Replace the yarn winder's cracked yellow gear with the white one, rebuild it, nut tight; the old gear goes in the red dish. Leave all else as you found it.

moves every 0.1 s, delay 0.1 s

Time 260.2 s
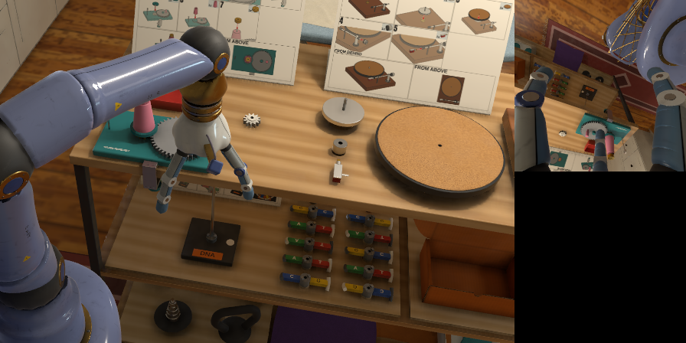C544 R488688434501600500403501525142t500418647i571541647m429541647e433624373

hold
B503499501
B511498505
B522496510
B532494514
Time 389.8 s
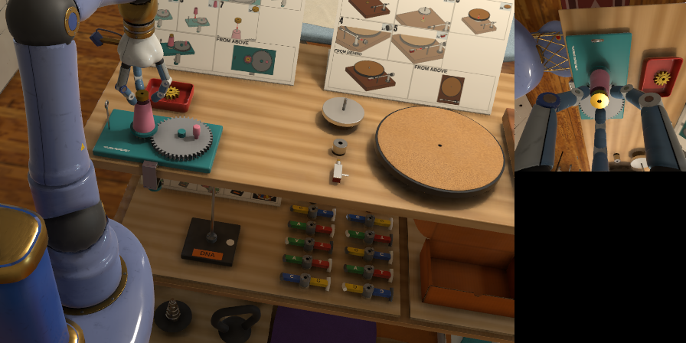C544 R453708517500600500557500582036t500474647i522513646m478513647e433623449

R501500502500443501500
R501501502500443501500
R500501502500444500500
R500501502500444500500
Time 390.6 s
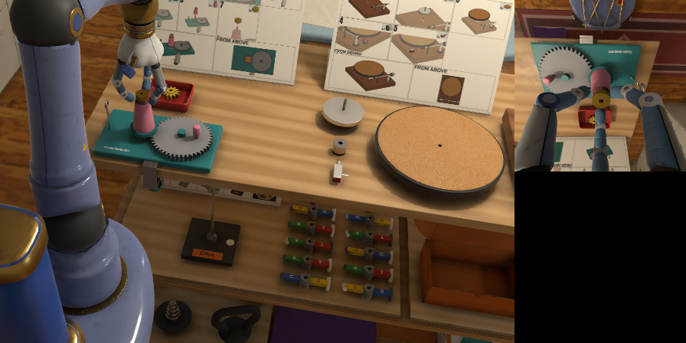C544 R453708517500600500414500552036t500474647i522513646m478513647e434623449

R500501502500444500500
R500501502500443501500
R501501502500443501500
R501500502500443501500
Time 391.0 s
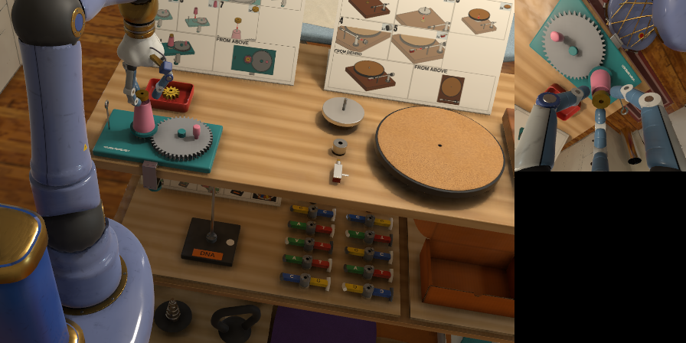C544 R453708517500600500404499473036t500474647i522513646m478513647e435623449

R500500502501444500500
R500501502501448500500
R500501502500466500500
hold
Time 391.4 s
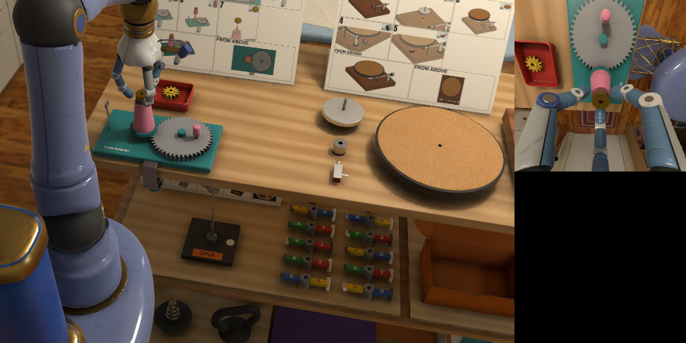C544 R453708517500600500449500414036t500474647i522513646m478513647e435623448

R501501502500498500500
hold
hold
Rt500504500i498499501m503498500
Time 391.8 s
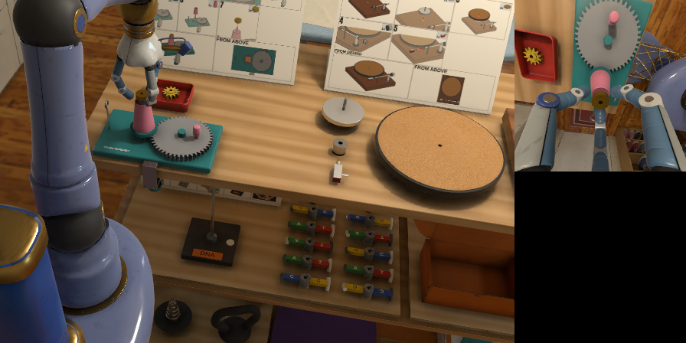C544 R453708517500600500453500412036t500474647i522513646m478513647e435623448

R500500502500501500500t500506500i496498501m505497500
R500500502500502500500t500506500i496498500
Rt500506500i495497500m505497500
R500501502499503501500t500506500i495497500m505497500
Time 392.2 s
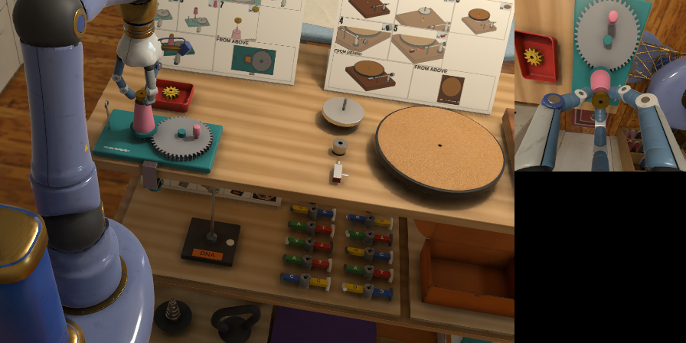C544 R453708517500600500452500412027t500480647i519511647m481511647e435623448

R500501502499505501500t500501500i495497500m501499500
R501501502500514500500t500504498i496498498m504497498
R501501502500524499500t500507496i492496495m508495495
R501501502499537499500t500510495i490495494m511493494
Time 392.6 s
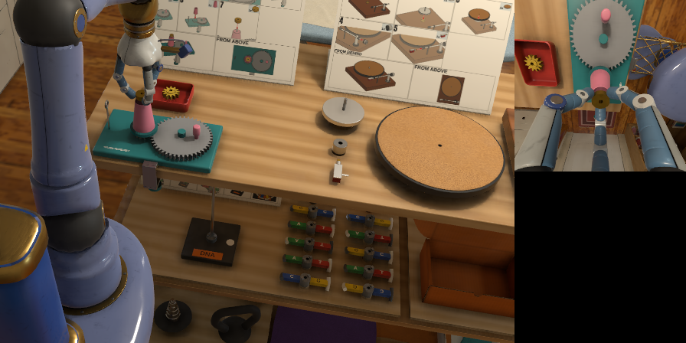C544 R453708517500600500440500420024t500481647i518510647m482511647e435623448

R500501502499548500500t500508496i491496495m509494495
R500501502500553500500i490495495m510493495
R500500502500554500500t500509497i489495495m510492495
R500500502499554499500t500510496i488494494m511492494
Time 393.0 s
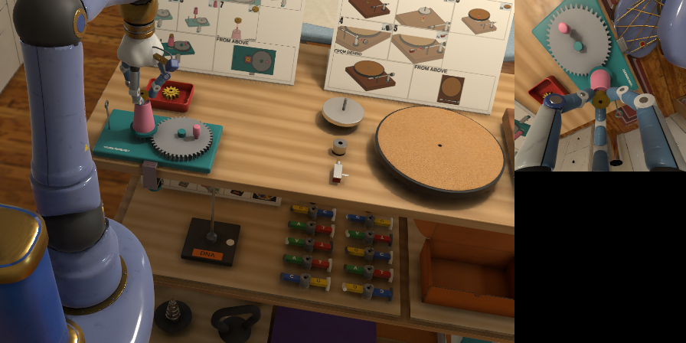C544 R453708517500600500403500475022t500482646i517509646m483510647e435623448

R500501502499554499500i488495495
R500501502499554500500
R500500502500554500500
R500500503500554500500
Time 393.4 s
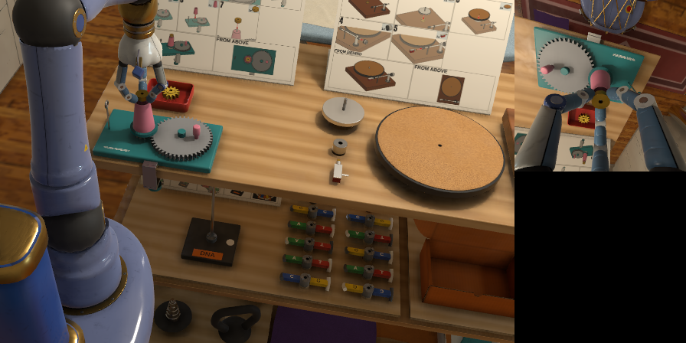C544 R453708517500600500414500551022t500482647i517510646m483510646e435623448

R500500503499553500500
R501501503499553500500
R501501503499554499500
R501500503500554499500
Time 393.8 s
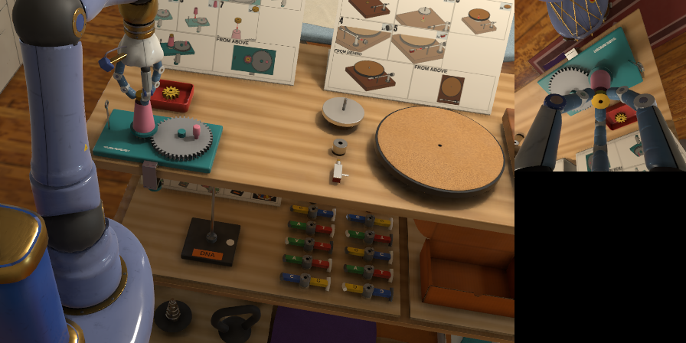C544 R453708517500600500473500596022t500482647i517509646m484510646e435623449

R501500503500554499500
R501500503500554500500
R501501503500554500500m510493495
R501500503500554500500
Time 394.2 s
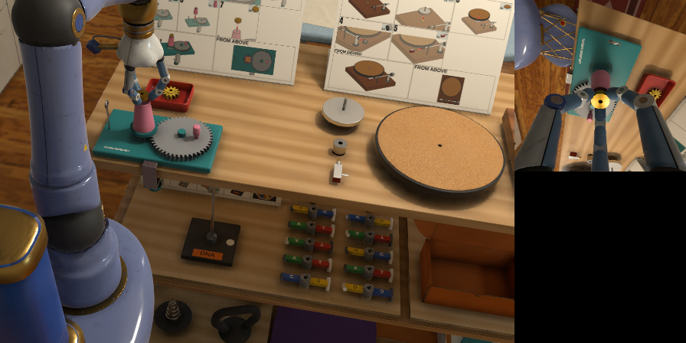C544 R453708517500600500548500587022t500481647i517509646m483510646e435623449

R501500503500554499500
R501501503499554499500
R501501503499554499500
R501500503500554500500
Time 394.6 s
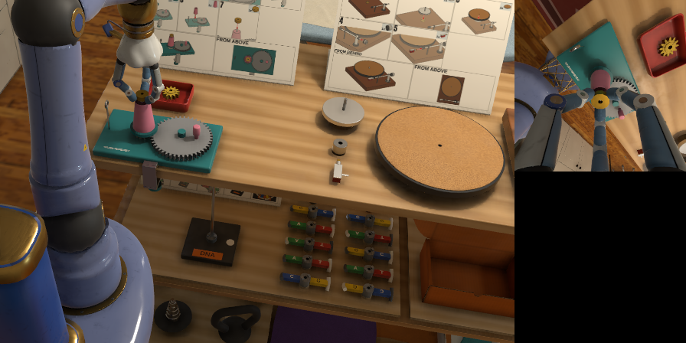C544 R453708517500600499596500528022t500481647i517509646m483509646e435623449

R502500502500554499500
R502501502500554499500
R501501502499554499500
R501500502499554500500
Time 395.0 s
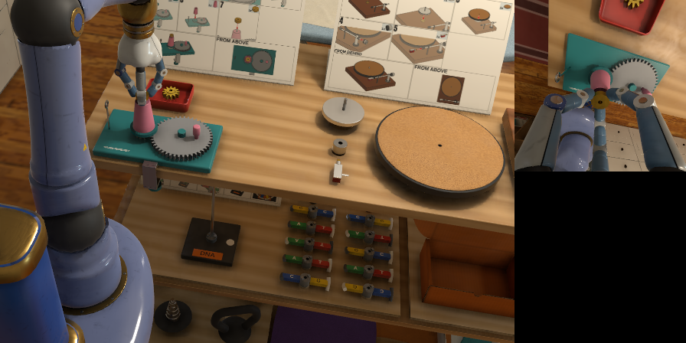C544 R453708517500600500588500453022t500481647i516510646m482509647e434623449

R501500502499554500500
R501500502500554499500
R501501502500550499500
R501501502500533500500i490494495m512494495
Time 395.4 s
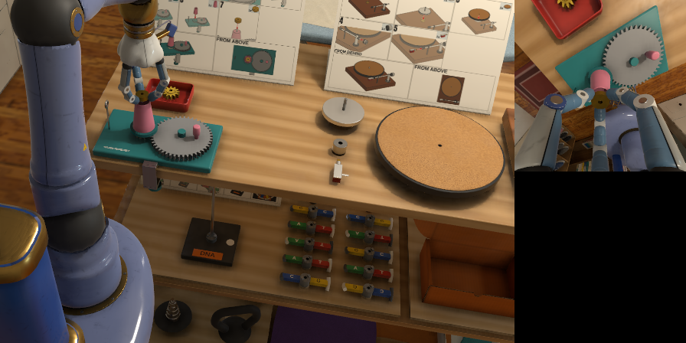C544 R453708517500600500530500405022t500482647i516510646m482509647e434623449

hold
hold
hold
R500500502499499500500t500505498i495497498m506496498
R500500502499497500500t500501500i499500500m500500501
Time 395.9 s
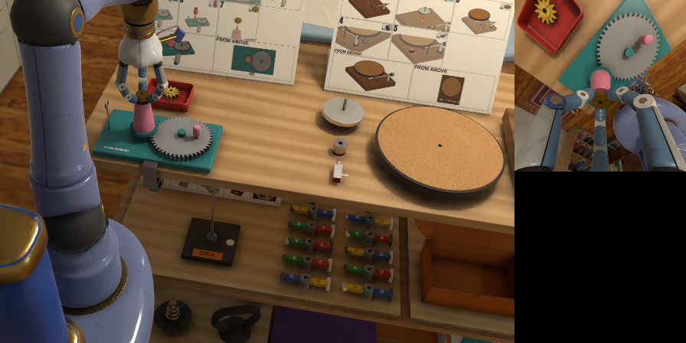C544 R453708517500600500511500401022t500482647i516510646m482510647e434623449

R501501502500493500500t500499500i501500500m499501500
R501501502500486500500t500498500i501501500m499501500
R500501502500470500500t500498499i502501499m498501499
R500501502500455500500t500497499i503501499m498501499
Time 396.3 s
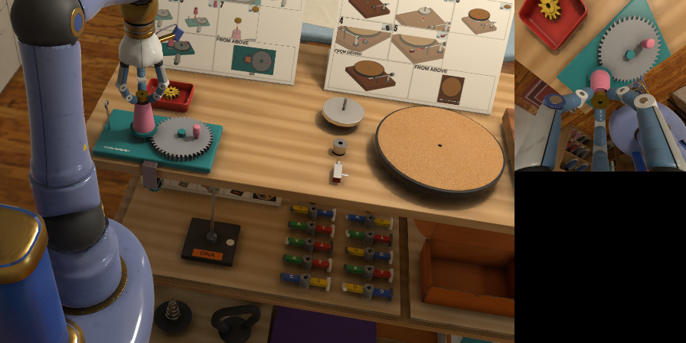C544 R453708517500600500522500402026t500480647i517511647m481511648e434623449

R501500502500447501500t500494500i505502500m496503500
R501500502500445501500t500495500m497502500
R500501502500445501500t500497500
R500501502501445501500
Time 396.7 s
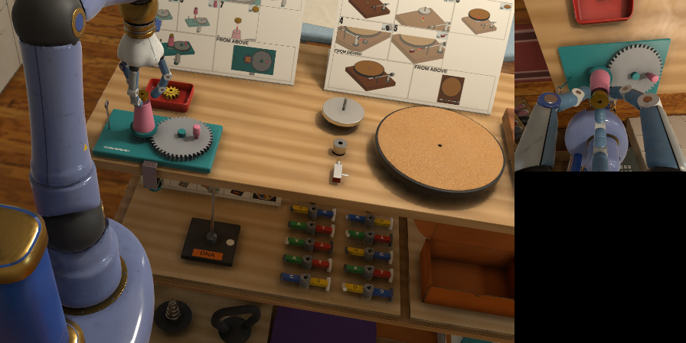C544 R453708517500600500580500440035t500474647i521512646m478513647e435623449

R501501502501445501500
R501500502500445501500
R501500502500445500500
R501501502500445500500
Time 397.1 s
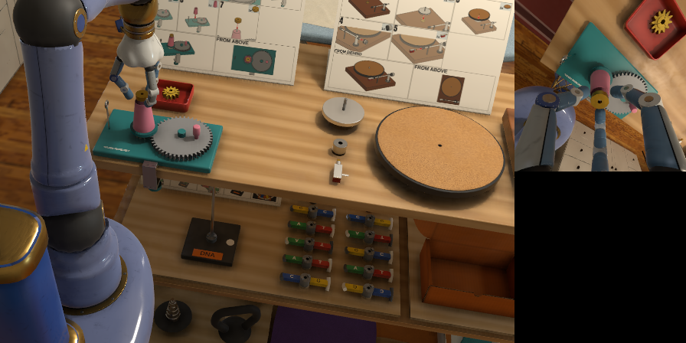C544 R453708517500600500599500515036t500474647i523513647m477513647e435623448

R500501502500445501500m501500500
R500501502500445501500
R500501502500445501500
R500500502500445501500
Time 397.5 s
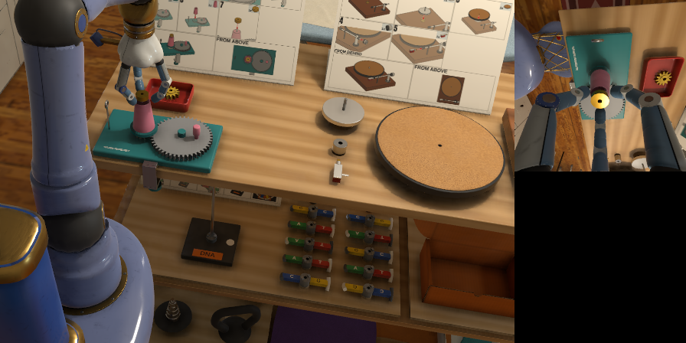C544 R453708517500600500558500581036t500474646i523513647m477513647e436623448

R501500502500445501500
R501501502500445500500
R500501502500445500500
R500501502500445501500
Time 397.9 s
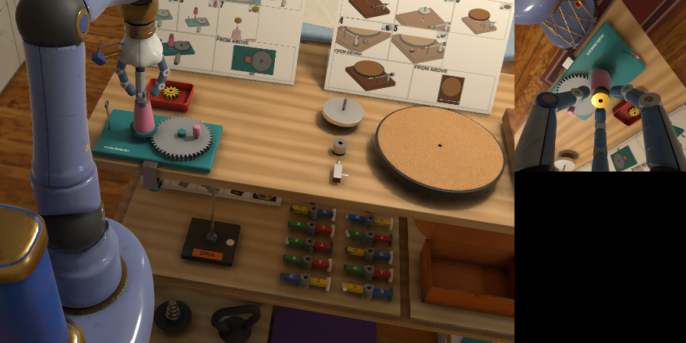C544 R453708517500600500483500598036t500474646i523513647m478513647e436623448

R501500502500445501500
R501500502501445501500
R500501502501445501500
R500501502500445500500
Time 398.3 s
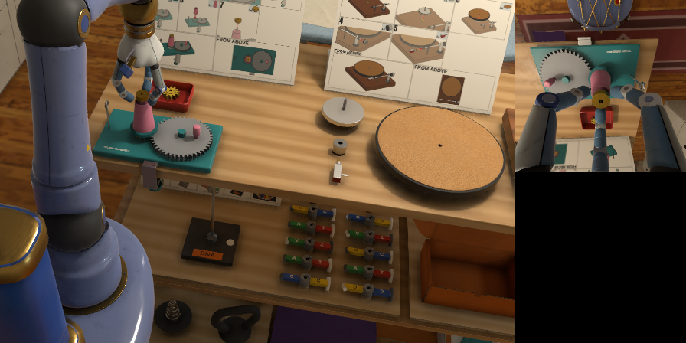C544 R453708517500600500418500557036t500474646i523513647m478513647e437623448

R500501502500445500500
R500500502500445500500
R501500502500445501500
R501500502500445501500
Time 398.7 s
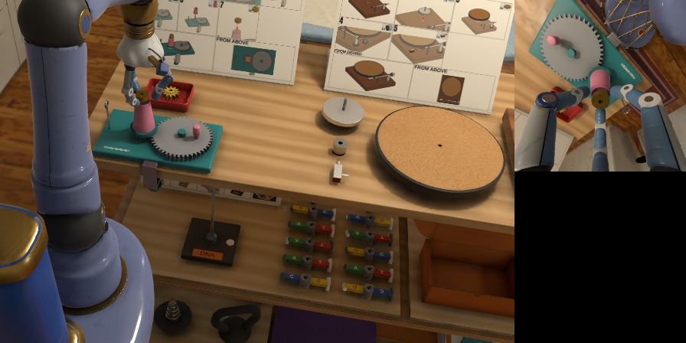C544 R453708517500600500402500481036t500474646i523513647m478513647e437623448

R501501502501445501500
R500501502501449500500
R500501502500467500500
hold
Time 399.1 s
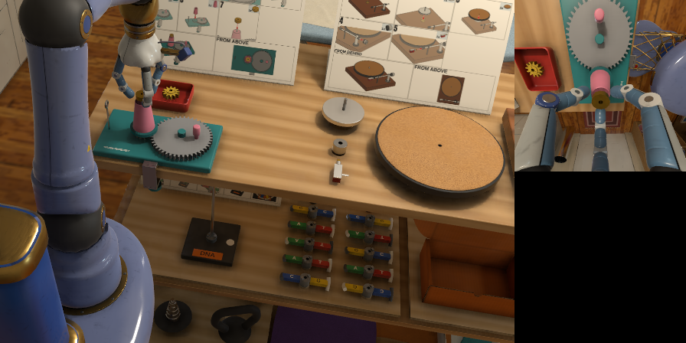C544 R453708517500600500444500417036t500474646i523513647m478513647e437623448

R501500502500498500500
hold
Rt500503500i498499500m503498500
R500501502500501500500t500505500i496498500m505497500
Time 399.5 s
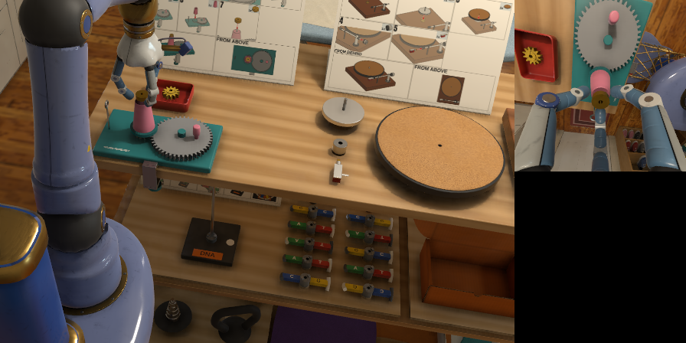C544 R453708517500600500454500411036t500474646i523513647m478513647e437623448

hold
R500501501500502500500t500505500i496498500m505497499
Rt500505500i496497500m503498499
R501500502500503500500t500505500i496497500m501499499
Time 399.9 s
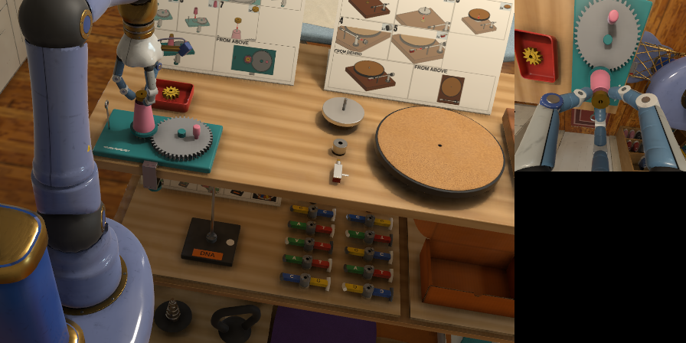C544 R453708517500600500452500412027t500479647i519511647m482511647e437623448

R501500502500505500500t500501499i499499499m502499499
R501501502499514500500t500504498i495497497m507496497
R500501502499524500500t500507496i491495495m511493495
R500501502500537500500t500507497i492497496m509493495
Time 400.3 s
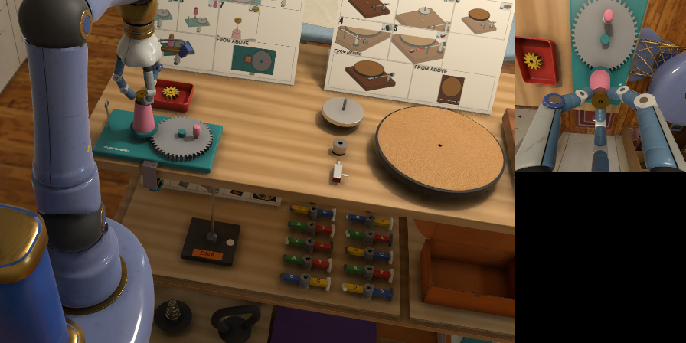C544 R453708517500600500444500417025t500480647i518510647m482511647e437623448

R501500502500547500500i492497497m508493496
R501500502499553500500i491497496m509493495
R500500502499554499500t500508497i490496496m510492495
R500500502500554499500i489495495m511492494
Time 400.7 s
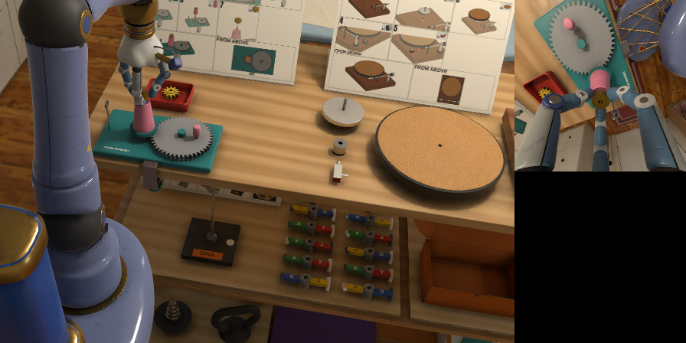C544 R453708517499600500406499466023t500481646i517510646m483511647e437623448

R501500502500554499500
R501500502499554500500
R501500502499554500500
R501500502500554500500
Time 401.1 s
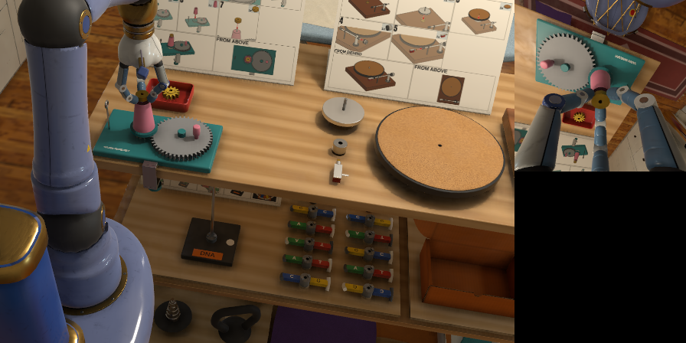C544 R453708517500600500409500542023t500481646i517510646m483510646e437623448

R501500502500554499500
R501500502499554500500
R501500502499554500500
R501500502500554500500
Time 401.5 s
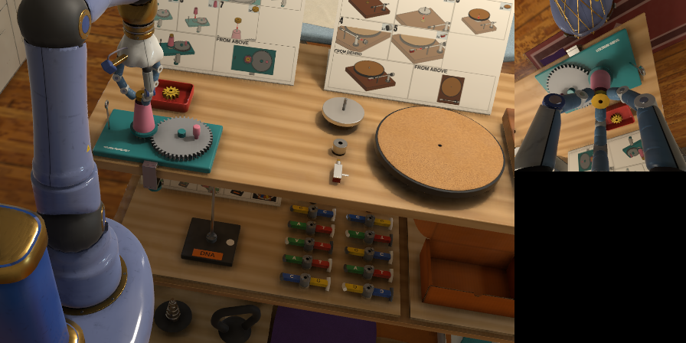C544 R453708517500600500465500594023t500481646i517510646m483510646e437623448

R500500502500554499500
R501500502499554499500
R501500502499553500500
R501500502500554500500t500509496i488496495m510492495
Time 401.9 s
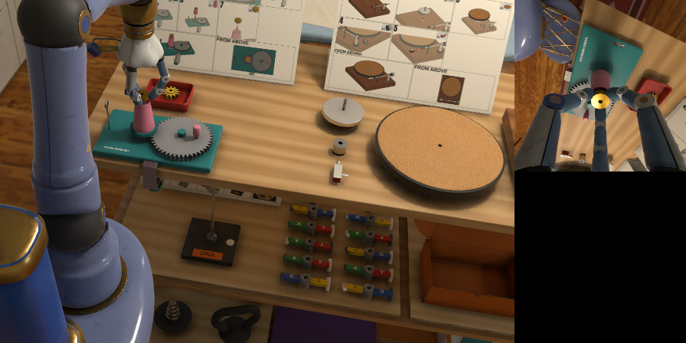C544 R453708517500600500540500592023t500481647i517509646m484510646e437623448

R501500502500554499500
R501500502499554499500
R501500502499554500500
R501500502500554500500
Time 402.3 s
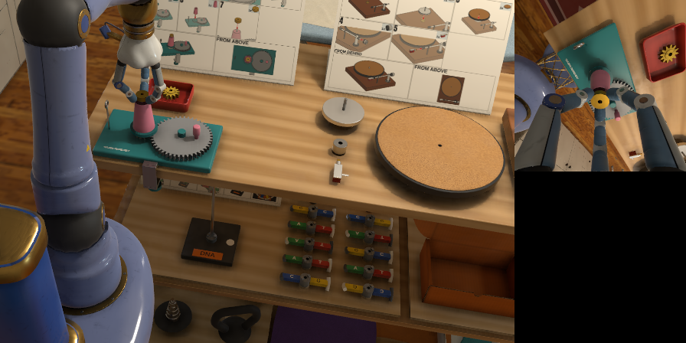C544 R453708517500600500593500537023t500481647i516510646m483509646e437623448

R501500502500554499500
R501500502499554499500
R501500502499554499500
R501500502500554499500i491495496
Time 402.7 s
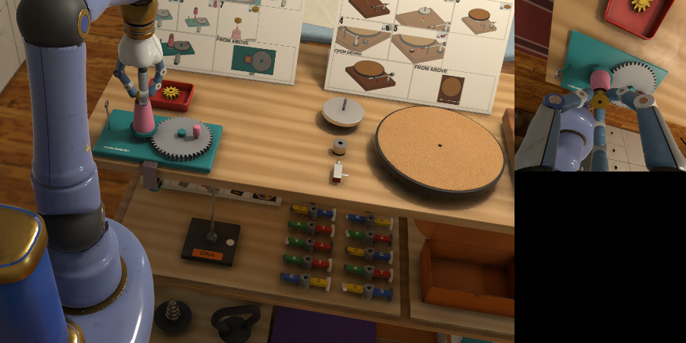C544 R453708517500600500592500461023t500481647i516510646m482509647e437623448

R500500501500554499500
R500500502500553500500
R501500502499550500500m512494494
R501500502499532500500
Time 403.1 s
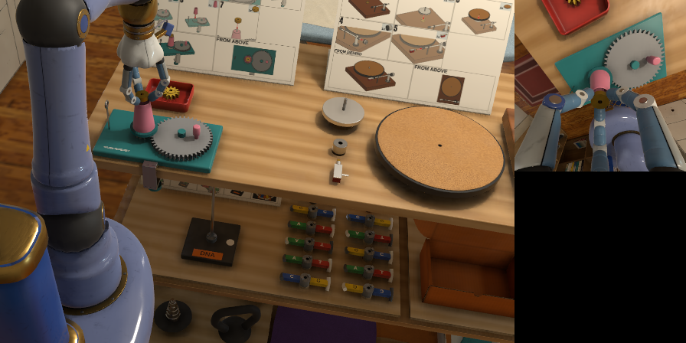C544 R453708517500600500539500408023t500481646i516510646m482509647e436623448

R500500502500513500500
hold
hold
R501500502499498500500t500506497i494497497m508495496
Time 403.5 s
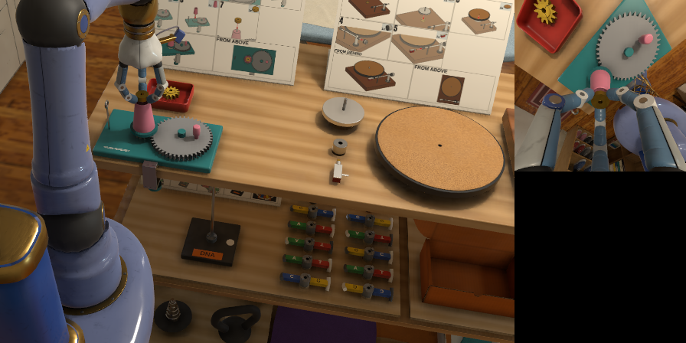C544 R453708517500600500511500401023t500481646i516510646m483510647e436623448

R501500502499497500500t500502499i498499499m503498499
R501500502500493500500t500499500i501500500m500501500
R500500502500486500500t500499500i501500500m499501500
R500500501500470500500t500498500i502501500m499501500
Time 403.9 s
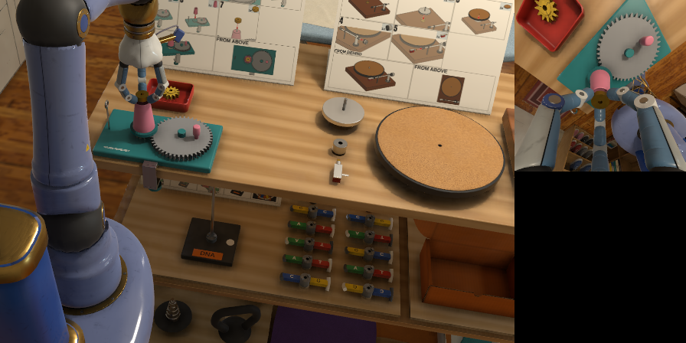C544 R453708517500600500516500401025t500480646i517511646m481510647e436623448

R500501502500455501500t500498500i502501500m498501500
R501501502500447501500t500495500i504502500m496502500
R501501502500445501500
R500500502501445501500i503501500
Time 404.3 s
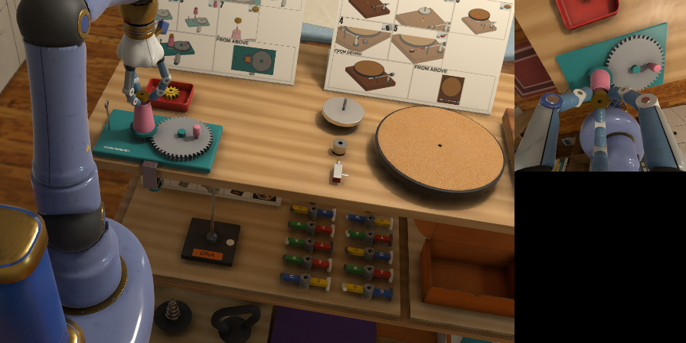C544 R453708517500600499567500425030t500477647i519512647m480511647e437623448

R500500502501445501500
R501501502500445500500
R501501502500445500500
R500500502500445501500
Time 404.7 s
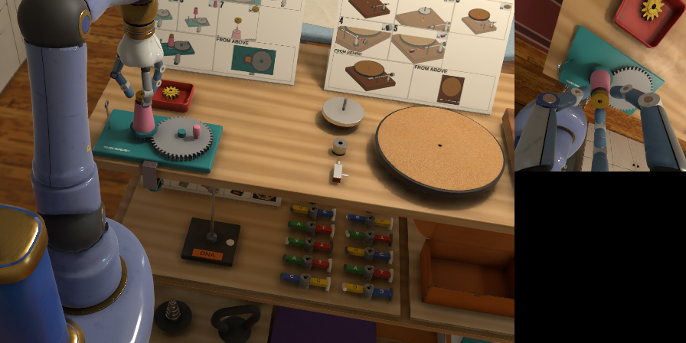C544 R453708517500600500600500495036t500474647i522513647m477513647e437623448

R500500502500445501500
R501501502500445501500
R501501502500445501500
R500501502500445501500
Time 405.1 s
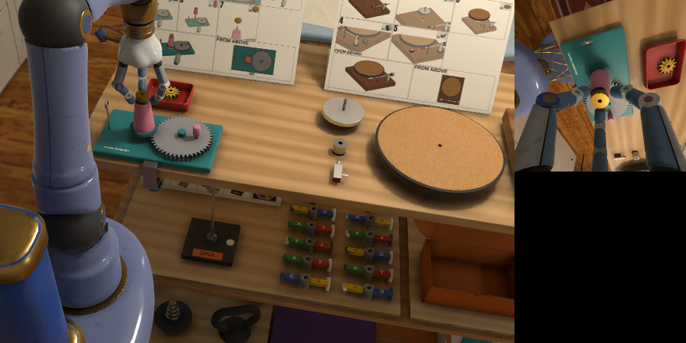C544 R453708517500600500573500568036t500474647i522513647m477513647e437623448

R500500502500445501500
R501500502500445501500
R501501502501445500500
R500501502501445500500
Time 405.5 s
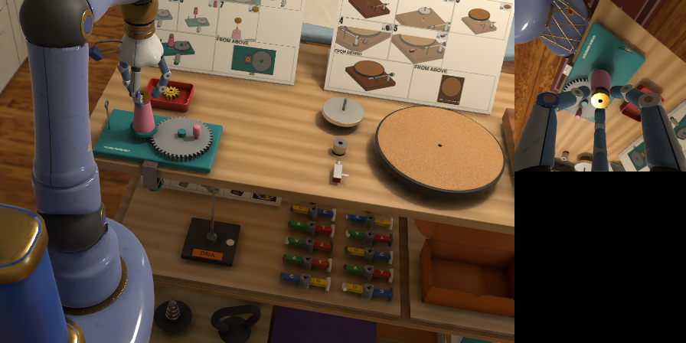C544 R453708517499600499503501600036t500474647i522513647m477513647e438623448

R500500501500445501500
R501500502500445501500
R500501502500445501500
R500501502500445500500
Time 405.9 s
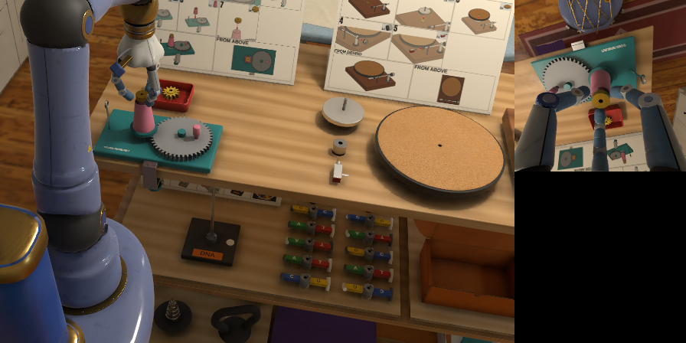C544 R453708517499600500430500572036t500474647i522513647m477513647e438623448

R500501502500445500500
R501500502500445501500
R501500502500445501500
R500501502501445501500
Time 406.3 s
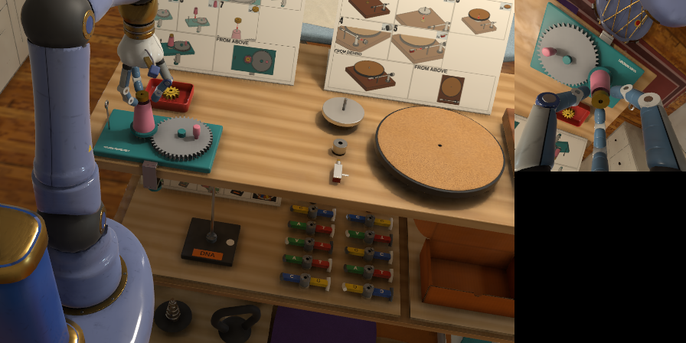C544 R453708517500600499400500501036t500474647i522513647m477513647e438623448

R500501502501445500500
R501500502501445500500
R501500502500449500500
R500501502500467501500
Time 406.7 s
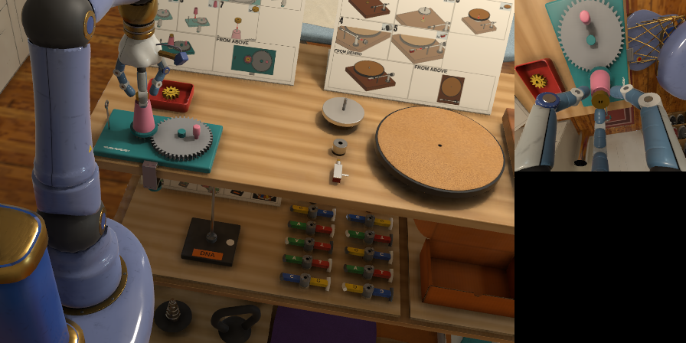C544 R453708517500600500430500429036t500474647i522513647m477513647e438623448

R500501502500487500500
R500500501500498500500
R500500501
Rt500503500i498499500m504498500
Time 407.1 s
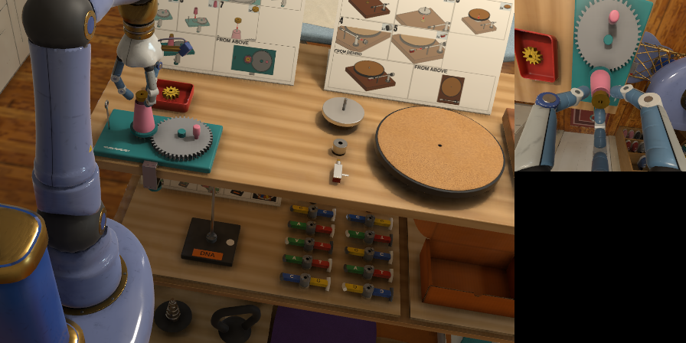C544 R453708517500600500453500412036t500474647i522513647m477513647e439623448

R501501502t500505500i496498500m506497500
R501501502500501500500t500505500i496498500
R501501502500502500500t500505500i496498500m506497499
R501500502500502500500t500505500i496497500m502499499
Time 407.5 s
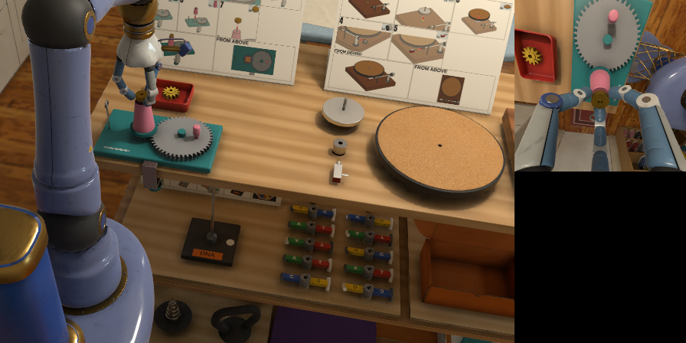C544 R453708517500600500453500412028t500478647i519511647m481511647e439623448

R501500502500503500500t500501500i496497500
R501501502500505500500t500502499i497498499m505497498
R500501502500513500500t500505497i493496496m510494496
R500501502499524500500t500507497i492496496m511493495
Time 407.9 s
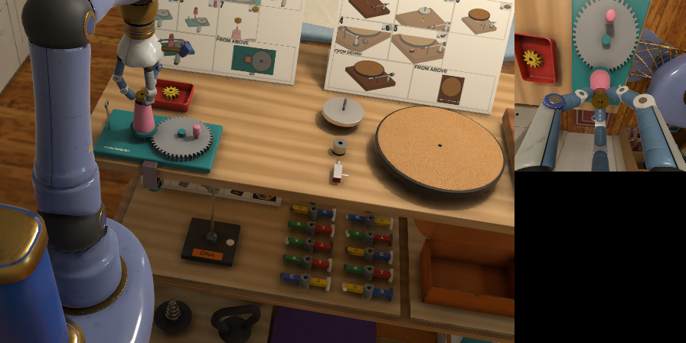C544 R453708517500600500449500414025t500480647i517510647m481511647e439623448

R501500502499537500500i492497496
R501500502499548499500i491497496
R501500502500553499500t500507497i490497495m510492495
R501501502500554499500t500508497i488496495m511491494
